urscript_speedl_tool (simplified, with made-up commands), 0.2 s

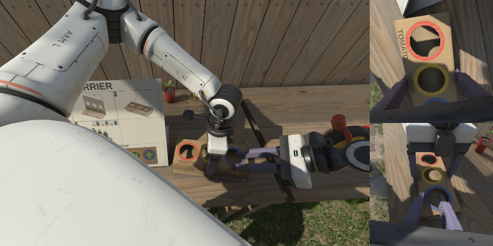R 178 420 205, -70 66 29, 38 0 92, 36. L 90 459 239, 0 100 1, 13 -1 99, 102. Base. Head 36 49. Camera 1304, 0 75 66, 100 0 0

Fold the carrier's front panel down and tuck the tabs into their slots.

right: speedl(in_tool([0.008, 0.001, -0.005, 0.00, 0.00, 0.00]), a=5)
right: rq_move(184)
left: speedl(in_tool([0.000, 0.000, -0.002, -0.01, -0.01, 0.00]), a=5)
left: rq_move(57)
set_base([0.000, 0.000, 0.00])
set_head([0.00, 0.00])
